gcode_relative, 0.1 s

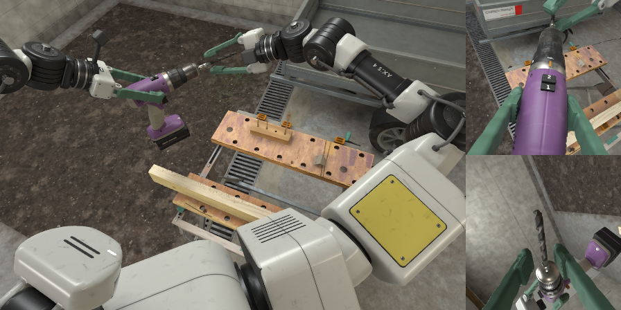R 686 -338 452, 57 72 -40, -47 -12 -88, 29. L 655 -153 442, 13 -75 -65, -98 -18 1, 55. Camera 52 -193 948, 53 -15 -83, -35 -94 -6

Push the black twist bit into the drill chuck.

T1 G91 G1 X1.1 Y-4.1 Z0.0 A-0.4 B-0.3 C-1.0 S28.5
T2 G91 G1 X0.0 Y0.0 Z0.0 A0.0 B0.0 C0.0 S44.9
